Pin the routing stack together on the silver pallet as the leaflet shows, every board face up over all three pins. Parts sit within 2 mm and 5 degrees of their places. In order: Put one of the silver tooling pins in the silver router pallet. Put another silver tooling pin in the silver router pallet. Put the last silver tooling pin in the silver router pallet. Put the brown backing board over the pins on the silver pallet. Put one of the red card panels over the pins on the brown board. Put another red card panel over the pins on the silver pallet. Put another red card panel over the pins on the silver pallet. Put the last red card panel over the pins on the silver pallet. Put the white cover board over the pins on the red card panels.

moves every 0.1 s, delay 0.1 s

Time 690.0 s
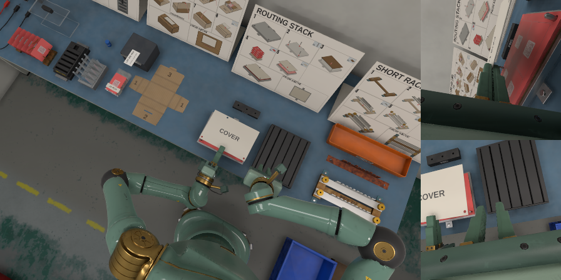C579 R546736271524584549590501455017e595662220 L510757296545506589500600493001e418732259

L500511500
hold
L500501499
hold
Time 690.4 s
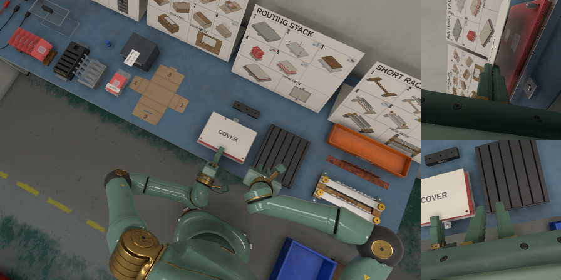C579 R545736271524584548590501456017e595662220 L510762296544507589498600493001e419733259

L500500500
hold
L499501499502500500500
L499503499
L500505498502500499500
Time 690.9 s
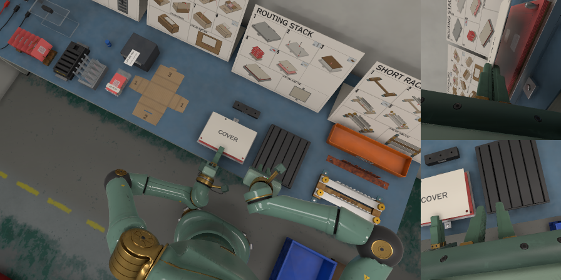C579 R546736271524584548590501456017e595662220 L510762296544506589498600494001e419733258

L500505498
L500505499501500500500
L500505500
L500504500
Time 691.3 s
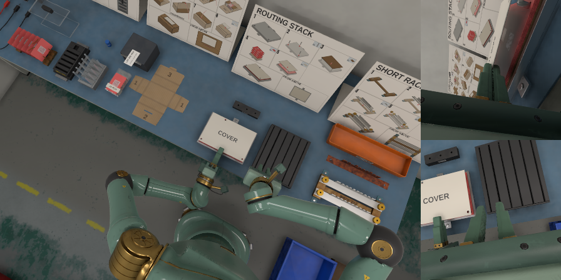C579 R546736271524584548590501456017e595662220 L510765296544504590499600496001e420734257

L500504500
L500504499
L500503500
hold
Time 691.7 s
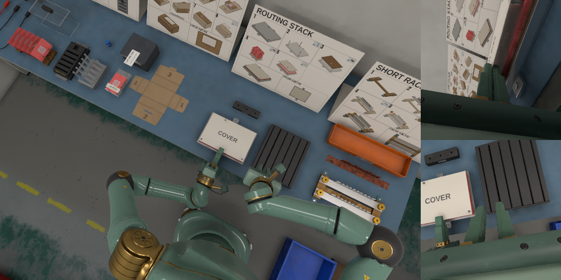C579 R546736271524584548590501456017e595662220 L510766296544505590499600496001e420735257

L500500501
hold
hold
L500498500
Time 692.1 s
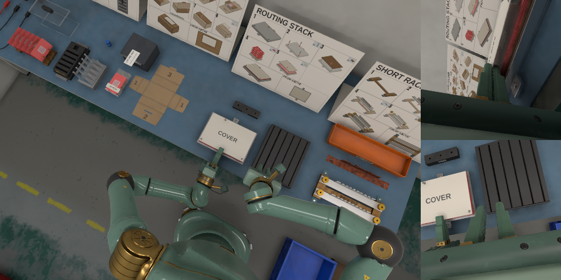C579 R546736271524584548590501456017e595662220 L510767296544505590498600496001e421735257

L499497500500500500514
L499498500500500500507
L499502499
L499500497
